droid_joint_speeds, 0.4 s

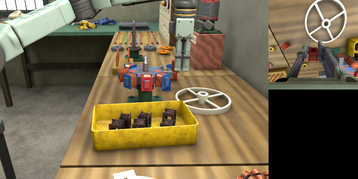R joints -62 108 86 76 73 98 -13, 769 220 109, 0 0 -100, -5 -100 0, 29. Torso joints 561. Base. Camera 708 -534 328, -12 92 -38, 99 12 -1

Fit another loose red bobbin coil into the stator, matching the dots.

[0.20, 0.05, 0.03, 0.13, -0.07, -0.06, -0.68, 0.83, 0.000, 0.000, 0.000, 0.000]
